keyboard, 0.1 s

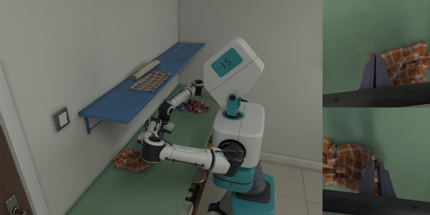R -54 891 1306, -22 97 9, 90 24 -35, 8. L -119 891 1141, -24 97 9, -90 -25 34, 2. Base. Camera 999, -2 44 90, 100 4 0

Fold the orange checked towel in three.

R> d3 r4 s1 x3 L> d2 r4 s2 x2
